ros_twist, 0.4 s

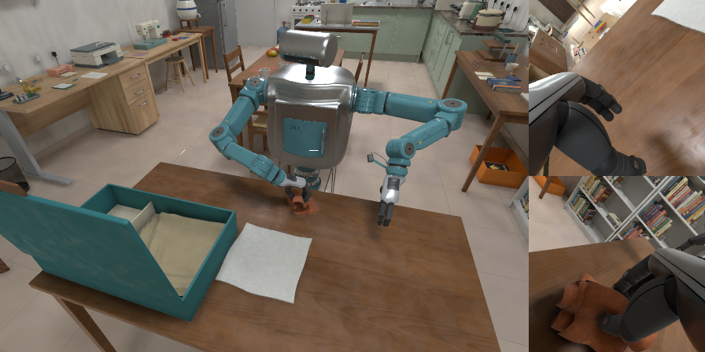R 472 54 845, -7 18 -98, -33 92 19, 13, tips 15 31 124, 21 58 125, 4 60 124. L 529 347 902, 0 0 -100, -100 0 0, 64, tips 15 -7 124, 21 -86 125, 4 -86 126. Base. Camera 1305 206 1592, -75 -26 -60, -31 95 -2

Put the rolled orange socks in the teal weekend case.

right_twist: {linear: {x: 0.001, y: 0.003, z: 0.031}, angular: {x: -0.47, y: -0.19, z: -0.01}}
right_gripper: {position: 0.000}
right_thumb: {thumb_x: 0.000, thumb_y: 0.000, thumb_z: 0.000}
right_index: {index_x: 0.000, index_y: 0.000, index_z: 0.000}
right_middle: {middle_x: 0.000, middle_y: 0.000, middle_z: 0.000}
left_twist: {linear: {x: 0.000, y: 0.000, z: 0.000}, angular: {x: 0.00, y: 0.00, z: 0.00}}
left_gripper: {position: 0.064}
left_thumb: {thumb_x: 0.000, thumb_y: 0.000, thumb_z: 0.000}
left_index: {index_x: 0.000, index_y: 0.000, index_z: 0.000}
left_middle: {middle_x: 0.000, middle_y: 0.000, middle_z: 0.000}
cmd_vel: {linear: {x: 0.000, y: 0.000}, angular: {z: 0.000}}
